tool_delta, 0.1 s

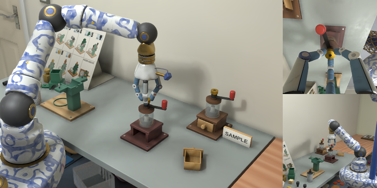R 19 680 1226, 1 100 -1, -92 1 -40, 21, tips 0 -18 146, 16 10 146, -15 12 146. Base. Camera 1708, 0 47 88, 100 0 0

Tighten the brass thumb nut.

R501500496500500489487t500502499i498498499m502498499
